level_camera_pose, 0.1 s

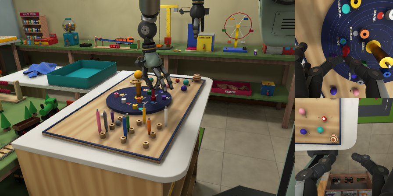R 253 184 1252, 0 100 0, 29 0 96, 31, tips 0 -25 145, 23 102 129, 0 23 146, -23 102 129. L 14 345 926, 8 99 -7, -78 10 62, 0, tips 0 10 144, 23 -78 145, 0 -8 146, -23 -78 145. Base. Camera 435, -1 40 92, 100 3 0
R563546563500600500529500596031t500500500i500500500m500500500r500500500 L503586481508599493422510562000t500500500i500500500m500500500r500500500 B500500500

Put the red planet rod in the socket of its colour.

L504589481508599493422510562000t500493497m500511496
